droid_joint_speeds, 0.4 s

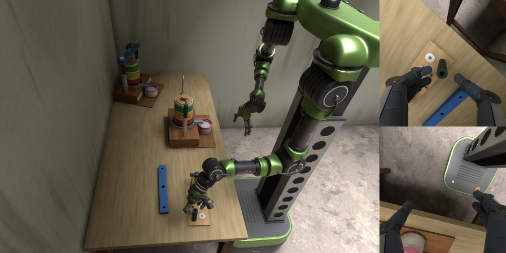R joints -71 -53 126 -26 -103 -40, 120 -250 74, 0 0 -100, -38 93 0, 115, tips 0 -67 145, 12 65 147, -12 65 147. L joints 8 -7 106 -18 -63 -152, 472 303 108, 0 0 -100, 84 54 0, 42, tips 0 30 146, 12 -29 147, -12 -29 146. Torso joints 649. Base. Camera 612 874 1135, -11 -73 -68, -99 10 6

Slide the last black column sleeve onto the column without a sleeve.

[0.00, 0.00, 0.00, 0.00, 0.00, 0.00, 0.09, 0.000, 0.000, 0.000, 0.000, 0.000, 0.000, 0.000, 0.000, 0.000, 0.00, 0.00, -0.09, -0.02, 0.09, 0.03, 0.67, 0.000, 0.000, 0.000, 0.000, 0.000, 0.000, 0.000, 0.000, 0.000, 0.000, 0.000, 0.000, 0.000]
